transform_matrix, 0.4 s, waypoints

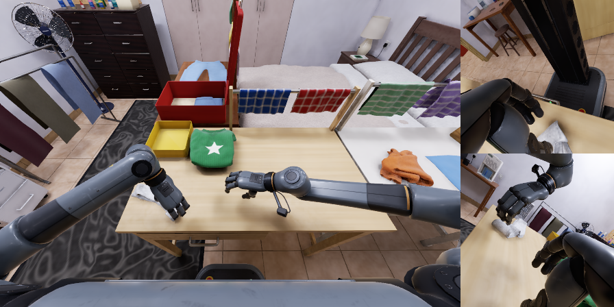R 396 -25 851, 10 35 -93, 29 88 37, 49, tips 16 14 123, 27 80 125, 6 80 125, -16 80 121. L 337 210 844, 5 14 -99, 61 78 14, 37, tips 17 -20 124, 26 -73 124, 6 -74 124, -15 -74 121. Base. Head 0 50. Camera 127 0 1399, 64 0 -77, 0 -100 0
right matrix: -0.951 0.293 0.100 0.396 0.309 0.884 0.352 -0.025 0.015 0.365 -0.931 0.851; gripper: 0.049; thumb: 0.016 0.014 0.123; index: 0.027 0.080 0.125; middle: 0.006 0.080 0.125; ring: -0.016 0.080 0.121
left matrix: -0.789 0.612 0.046 0.337 0.612 0.778 0.140 0.210 0.050 0.139 -0.989 0.844; gripper: 0.037; thumb: 0.017 -0.020 0.124; index: 0.026 -0.073 0.124; middle: 0.006 -0.074 0.124; ring: -0.015 -0.074 0.121
base: 0.000 0.000 0.000
head: -0.001 0.872

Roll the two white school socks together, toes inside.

right matrix: -0.951 0.293 0.100 0.396 0.309 0.883 0.352 -0.025 0.015 0.365 -0.931 0.851; gripper: 0.050; thumb: 0.016 0.015 0.123; index: 0.026 0.080 0.125; ring: -0.015 0.079 0.121
left matrix: -0.768 0.636 0.079 0.335 0.638 0.749 0.175 0.206 0.052 0.185 -0.981 0.825; gripper: 0.029; thumb: 0.017 -0.028 0.122; index: 0.026 -0.070 0.124; middle: 0.006 -0.073 0.124; ring: -0.015 -0.072 0.121
